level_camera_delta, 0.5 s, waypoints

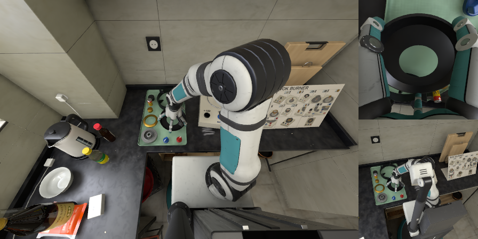R -41 693 440, -8 99 14, -88 -14 45, 158, tips 0 -96 143, 92 -30 142, 57 78 142, -56 77 143, -91 -30 142. Base. Camera 759, 0 85 53, 100 0 0

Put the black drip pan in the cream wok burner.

R590421570534528515500t500516505i474509508m486478508r515480508l524508508 B500500500
